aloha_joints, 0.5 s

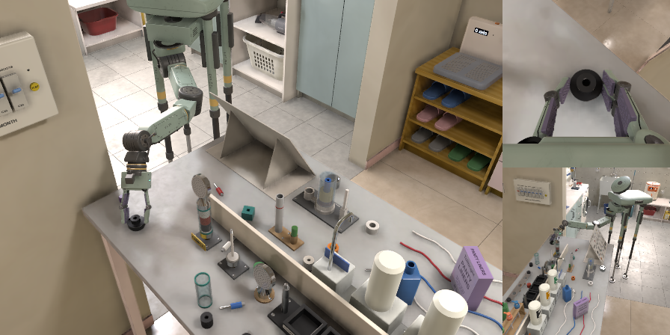R joints -39 91 78 52 113 64 -27, 1032 199 915, 62 14 -78, 22 -97 0, 54. Torso joints 620. Base. Camera 1903 822 1944, -74 -20 -64, -26 97 -1
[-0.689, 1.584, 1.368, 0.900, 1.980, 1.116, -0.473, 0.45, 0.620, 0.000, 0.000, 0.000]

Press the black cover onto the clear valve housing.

[-0.655, 1.706, 1.315, 0.818, 1.906, 1.216, -0.406, 0.35, 0.620, 0.000, 0.000, 0.000]
